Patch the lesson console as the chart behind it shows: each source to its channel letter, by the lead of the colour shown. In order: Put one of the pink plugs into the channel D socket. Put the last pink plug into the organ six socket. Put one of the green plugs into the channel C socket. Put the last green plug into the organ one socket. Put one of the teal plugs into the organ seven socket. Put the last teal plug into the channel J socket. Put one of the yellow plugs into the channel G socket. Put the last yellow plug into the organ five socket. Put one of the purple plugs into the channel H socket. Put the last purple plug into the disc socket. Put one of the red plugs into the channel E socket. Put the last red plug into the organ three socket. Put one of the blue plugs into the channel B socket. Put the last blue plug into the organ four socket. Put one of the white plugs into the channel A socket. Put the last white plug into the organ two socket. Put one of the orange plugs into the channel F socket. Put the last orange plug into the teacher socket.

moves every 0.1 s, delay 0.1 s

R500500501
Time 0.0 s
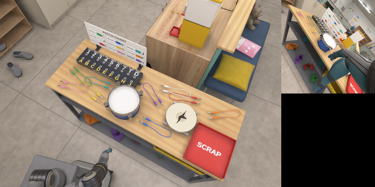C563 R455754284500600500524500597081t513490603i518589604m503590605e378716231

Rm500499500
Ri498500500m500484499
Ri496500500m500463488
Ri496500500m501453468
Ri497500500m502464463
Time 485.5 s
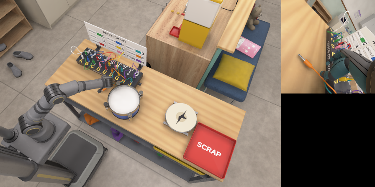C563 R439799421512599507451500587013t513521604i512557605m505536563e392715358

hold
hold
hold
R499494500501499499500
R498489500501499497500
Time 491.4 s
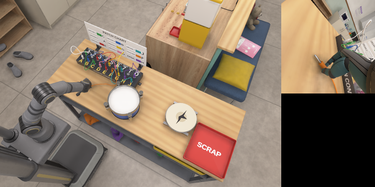C563 R405812424519598508460500592001t513530604i513550605m505538553e384705354

Rt500499500i499500500
Rt501498500i496501500
Rt501498500i499501500
Rt501498500i499502500
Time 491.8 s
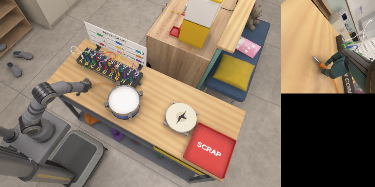C563 R405812424519598508460500592004t512528604i514551605m505537553e384705354

Rt501495500i499505500m500500501
R500500500t500494500i498506500m500499505
Ri499504500m500500504
Rt500498500i500501500m500501504
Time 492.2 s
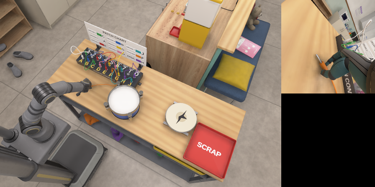C563 R405812424519598508460500592010t513524604i513556605m505537555e384705354

R500499500i500499500m500501503
R501493500i500499500
R502487501m500500502
R506481502m500500502
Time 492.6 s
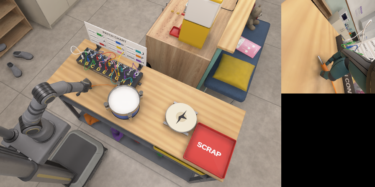C563 R405812424519598508460500592013t513522604i513557605m505538559e383705354

R510478504
R514478506
R515481506m500500501
R512488505
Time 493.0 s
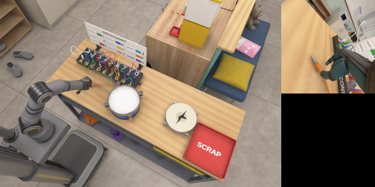C563 R407805425519598508460500592013t513522604i513557605m505537561e380703354

hold
Rm500499501
hold
R500499500
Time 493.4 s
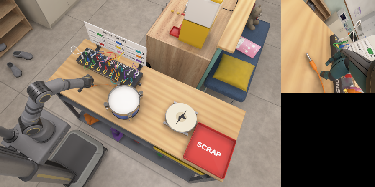C563 R410802426519598508460500592012t513522604i513557605m505536562e379702355

hold
R500496500
R500491499499501502500
R500486497498502506500
R500484495496503510500
R500486493494504515500
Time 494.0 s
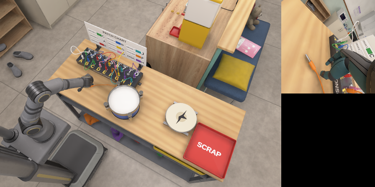C563 R410800426517598507461500592012t513522604i513557605m505536562e378702354

R501491490492505518500
R501494490492505519500
R501497490493504518500
R500498493495503514500
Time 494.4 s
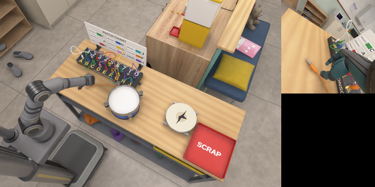C563 R409797423499600500466500594012t513522604i513557605m505536562e378702355

R500499495
hold
hold
hold
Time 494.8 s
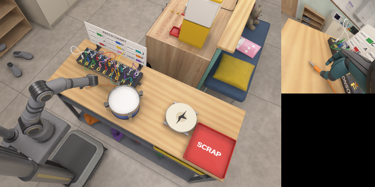C563 R409796421487599496468500595012t513522604i513557605m505536562e380704356

hold
B504499500
B516496500
B530493500
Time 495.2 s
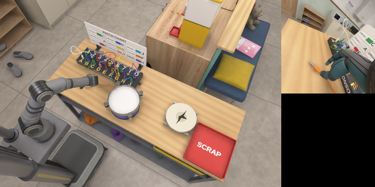C563 R409796421487599496468500595012t513522604i513557605m505536562e380704356

B537492500
B533493500
B519496500
hold
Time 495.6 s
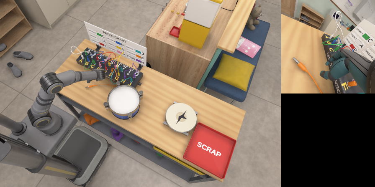C563 R420796433487599495468500595012t513522604i513557605m505536562e390704367

hold
hold
hold
hold
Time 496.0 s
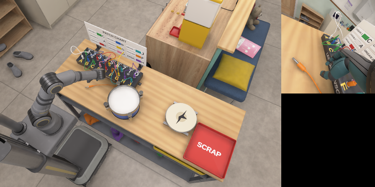C563 R419796432487599496468500595012t513522604i513557605m505536562e390704368

hold
R500500497499501504500
R499501494498502508500
R499502491496503512500
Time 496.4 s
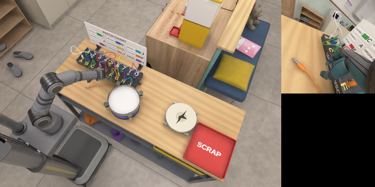C563 R419796432485599495468500595012t513522604i513557605m505536562e390704368

R499503490495504515500
R500504491494505517500
R501506492495505518500
R501510493496504516500
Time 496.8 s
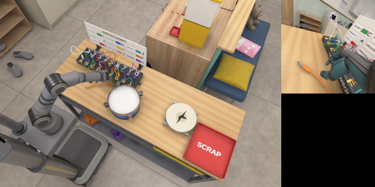C563 R418797429469595491473500596012t513522604i513557605m505536562e394706368

R500514494497503513500
R500516496498502509500
R500516498
R500512499499501503500
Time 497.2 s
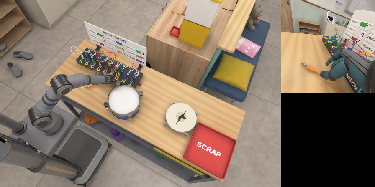C563 R418801427456589489476500597012t513522604i513557605m505536562e399712370

R500507500
hold
hold
hold
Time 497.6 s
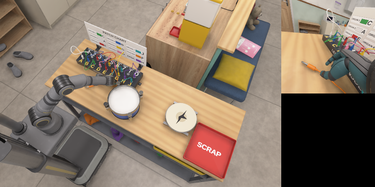C563 R418804427454588489477500597012t513522604i513557605m505536562e401714370

R493503498
R485506497
R477510495
R474513495500499500500
R479515496
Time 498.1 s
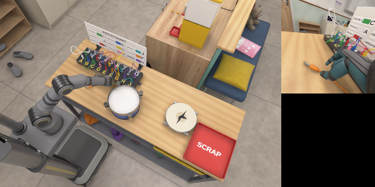C563 R414805426454588489477500597012t513522604i513557605m505536562e400713370

R485516497
R492516498
R497514499
R499510500
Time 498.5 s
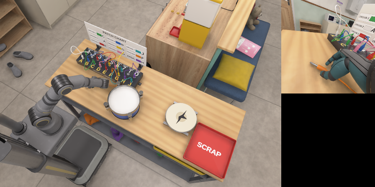C563 R408810425454588489476500597012t513522604i513557605m505536562e400713370

hold
hold
Rt500502500i500498500
Rt500504500i500495500
hold
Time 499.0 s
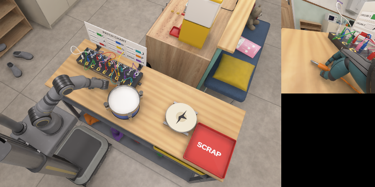C563 R408813425454588489476500597012t513522604i513556605m505536562e401714371

Ri500495500
Rt499503501i500494500
Ri500494500
Rt500504500i501493499
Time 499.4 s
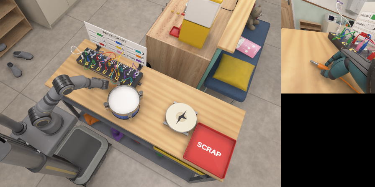C563 R408812425454588489476500597007t513526604i513553606m505536562e401714371

hold
Rt500510497i502488496m500500499
Rt501520492i503479491m500500497
Rt502527488i505473486
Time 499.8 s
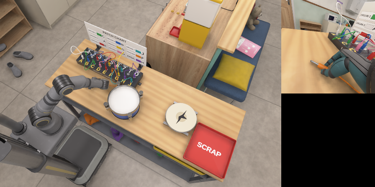C563 R408812425454588489476500597003t514527605i514550606m505536562e401714371

Rm500500497
R500501500m500500497
hold
Rm500500497
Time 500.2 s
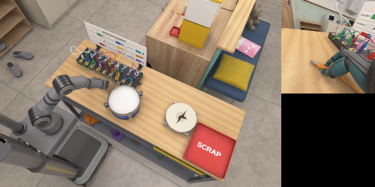C563 R408813425454588488476500597001t513528604i514548606m505537558e401714371

hold
hold
R501492500500501499500t503526488m500500498
R501481500501501498500
R502465501501503495500t503523490i505476489m500500498
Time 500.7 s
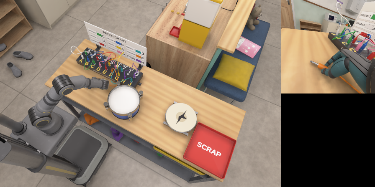C563 R408812425455588489476500597001t513529604i513548606m505537555e400714371

R503453501502505491500t501516494i503484493m500501498
R505444501503507486500t501513495i502486494
R506438502503509483500t501516494i503483493
R507435502503511480500t502519493i504480492
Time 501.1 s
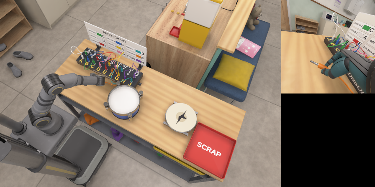C563 R410797425464593493482500598003t513528604i513549605m505538553e392704366

R508434502502512479500t502522491i504478490
R508433502502512478500t503524490i505476488
R508434503501512478500t503527488i505474486
R512438502500512477500
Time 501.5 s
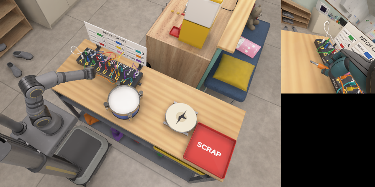C563 R413776426487599499495500600002t513528604i513548606m505538553e374693357

R517445501500512477500t504527488
R528457499499512477500
R538470498498512477500t504524490i504477489
R548484500497512477500t502516494i502484494
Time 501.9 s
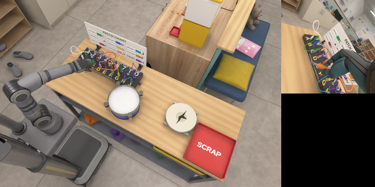C563 R420759426512599499509500600002t513528604i514548606m505538553e361690349

R555493505497512477500t502513496i501488496
R558499514496512478500t502516495i503485494
R559500522495512478500t503518493i504481492
R558501529494511477500t503521492i504479490
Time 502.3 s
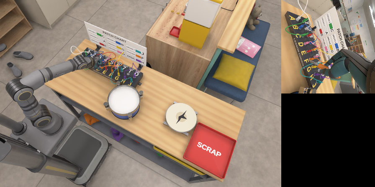C563 R438756428535593491522501597003t513528604i514549606m505538553e364690351

R557502533494511477500t503523490i504477489
R556506533493512477500t503526488i505475487
R553511532492512478500t504527488i505474487
R547522527491512478500t504526488
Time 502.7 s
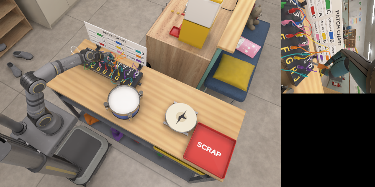C563 R457756437554581479535501594002t513529604i514548606m505538553e374694363

R540533523490512478500i505474486
R532546517490512478500
R525554513489511478500
R518557509490509481500
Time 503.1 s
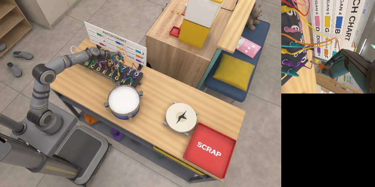C563 R470767443567564463548501588002t513529604i513548606m505538553e377705381

R514555507491508484500
R509546504494505489500
R506537502496503493500t503527488i506473486
R503523500t502520492i504479491
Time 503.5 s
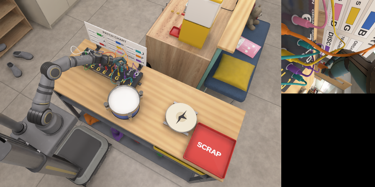C563 R474783446573549452555500583002t513529604i513548606m505538553e376720397

Rt501513496i503486495
hold
R500501500
hold
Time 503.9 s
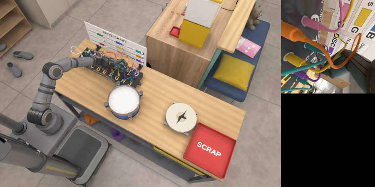C563 R475787446573547451556500583003t513528605i515549606m505538553e376725400

hold
hold
R502503501503501496500
R503506503506501493500
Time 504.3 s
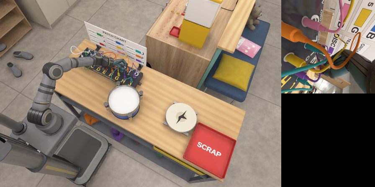C563 R475787446573547451556500583003t512528605i516548606m505538553e376725400

R503508504507500492500
R502508503506500494500
R501508501
R501508500501500498500
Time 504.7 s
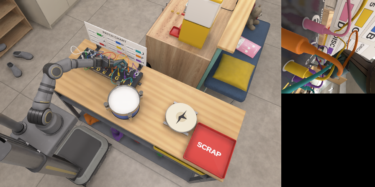C563 R476790447576545453556490582003t512528605i516548606m505538553e374729402

hold
Rt502515495i500484494
Rt504518494i501482492
Rt504520493i502479491
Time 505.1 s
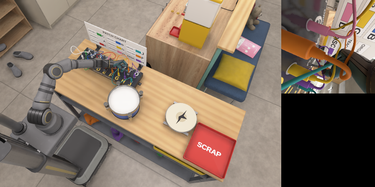C563 R475791447577544454556489582002t510528604i514549606m505538553e374731403

Rt506523491i505477489
Rt506525489i505475487
R501502499t506527488i505472485
R501503499
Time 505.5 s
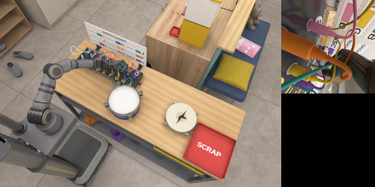C563 R475791447577544454556489582002t509529604i513548606m505538553e374731403

hold
R501503499
R501503499
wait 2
R501497499
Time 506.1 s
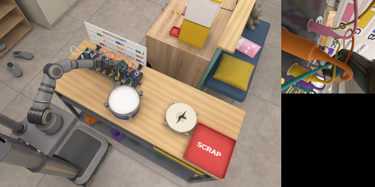C563 R476791447577544454556489582001t508529604i514548606m505538553e374731403

R501492499
R501492499
Rt507524490i504475488
R500497499t507517495i503483493
